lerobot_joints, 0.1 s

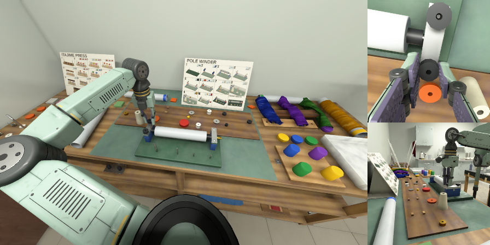R joints -75 101 78 103 77 99 -33, 674 186 109, 0 0 -100, -5 100 0, 24. Torso joints 617. Base. Head 2 45. Camera 237 2 530, 71 2 -71, 3 -100 0
{"j1.pos": -75.3, "j2.pos": 100.6, "j3.pos": 78.0, "j4.pos": 102.8, "j5.pos": 76.7, "j6.pos": 98.9, "j7.pos": -32.6, "grip.pos": 20, "t1.pos": 617.4, "forward.pos": 0.0, "left.pos": 0.0, "turn_left.pos": 0.0, "pan.pos": 1.8, "tilt.pos": 45.0}

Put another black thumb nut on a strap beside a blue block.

{"j1.pos": -75.2, "j2.pos": 100.0, "j3.pos": 78.0, "j4.pos": 102.8, "j5.pos": 77.2, "j6.pos": 99.2, "j7.pos": -4.3, "grip.pos": 0, "t1.pos": 618.0, "forward.pos": 0.0, "left.pos": 0.2, "turn_left.pos": 0.0, "pan.pos": 1.8, "tilt.pos": 45.0}
